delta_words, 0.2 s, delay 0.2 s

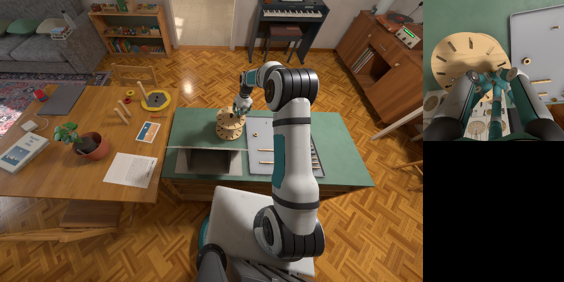R 179 742 645, 0 100 0, 43 0 -90, 10, tips 0 -15 147, 12 -10 144, 12 3 144, 1 12 143, -13 0 146. Base. Camera 934, 0 86 51, 100 0 0

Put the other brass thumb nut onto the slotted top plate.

R left 1 up 15 near 2 cw 1 open 8t500496499i591477494m497510502r489503503l417470496 B500500500
